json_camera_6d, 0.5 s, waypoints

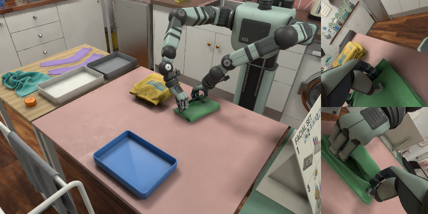R 100 0 1187, 0 80 60, 68 44 -59, 13, tips 13 28 103, 17 52 104, 3 55 105, -11 51 102. L 205 -36 1242, 8 84 53, 68 34 -65, 22, tips 13 -22 105, 18 -56 105, 3 -57 105, -11 -57 102. Base. Camera 1534, 0 -81 -59
{"right": {"position": [0.100, 0.000, 1.187], "rotation": [0.731, -0.411, 0.544, 0.682, 0.435, -0.587], "gripper": 0.013, "thumb": [0.013, 0.028, 0.103], "index": [0.017, 0.052, 0.104], "middle": [0.003, 0.055, 0.105], "ring": [-0.011, 0.051, 0.102]}, "left": {"position": [0.205, -0.036, 1.242], "rotation": [0.728, -0.414, 0.547, 0.681, 0.344, -0.646], "gripper": 0.022, "thumb": [0.013, -0.022, 0.105], "index": [0.018, -0.056, 0.105], "middle": [0.003, -0.057, 0.105], "ring": [-0.011, -0.057, 0.102]}, "base": [0.000, 0.000, 0.000]}

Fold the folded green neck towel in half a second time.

{"right": {"position": [0.100, 0.001, 1.187], "rotation": [0.726, -0.414, 0.549, 0.688, 0.432, -0.583], "gripper": 0.014, "thumb": [0.013, 0.029, 0.103], "index": [0.017, 0.053, 0.105], "middle": [0.003, 0.054, 0.104], "ring": [-0.011, 0.051, 0.102]}, "left": {"position": [0.207, -0.034, 1.241], "rotation": [0.728, -0.414, 0.547, 0.681, 0.344, -0.646], "gripper": 0.017, "thumb": [0.013, -0.027, 0.104], "index": [0.018, -0.053, 0.105], "middle": [0.003, -0.055, 0.105], "ring": [-0.011, -0.052, 0.102]}, "base": [0.000, 0.000, 0.000]}
